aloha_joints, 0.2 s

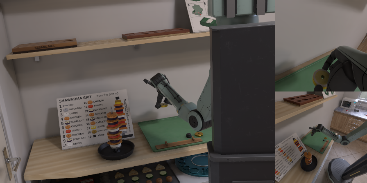R joints -39 23 95 -34 -90 78, 644 312 1029, 26 26 -93, 76 -65 3, 27, tips 23 25 129, 22 89 131, 8 54 77, -13 51 68. Torso joints 748. Base. Camera -1034 226 1617, 95 13 -28, 11 -99 -9
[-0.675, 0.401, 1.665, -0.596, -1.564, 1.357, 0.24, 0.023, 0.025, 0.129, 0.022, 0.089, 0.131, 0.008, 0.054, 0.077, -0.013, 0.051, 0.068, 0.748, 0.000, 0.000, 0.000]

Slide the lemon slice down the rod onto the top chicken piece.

[-0.743, 0.388, 1.761, -0.574, -1.616, 1.282, 0.11, 0.023, 0.029, 0.127, 0.023, 0.084, 0.130, 0.008, 0.053, 0.077, -0.013, 0.051, 0.068, 0.748, 0.000, 0.000, 0.000]
